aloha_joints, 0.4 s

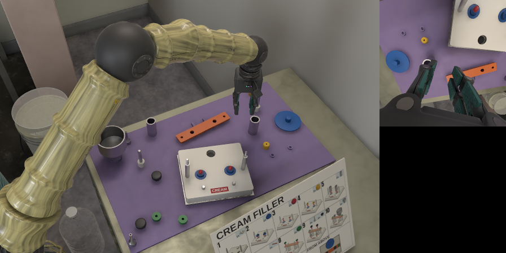R joints 138 8 -7 81 -2 -56 135, 853 -377 157, 0 0 -100, -57 82 0, 37. Torso joints 520. Base. Camera 27 -761 1132, 51 38 -77, 59 -81 0
[2.408, 0.145, -0.125, 1.415, -0.035, -0.986, 2.364, 0.33, 0.520, 0.000, 0.000, 0.000]

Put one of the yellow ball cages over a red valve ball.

[2.226, 0.139, -0.039, 1.110, -0.059, -1.107, 2.184, 0.33, 0.520, 0.000, 0.000, 0.000]
